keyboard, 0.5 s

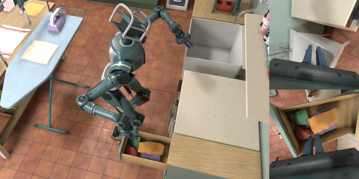R 8 1579 817, 33 94 -8, 92 -34 -21, 8. L 444 1428 1542, 67 72 -19, -69 70 19, 14. Base. Camera 2458, 0 79 61, 100 0 0

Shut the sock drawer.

R> a64 r1 s6 i1 j6 x8
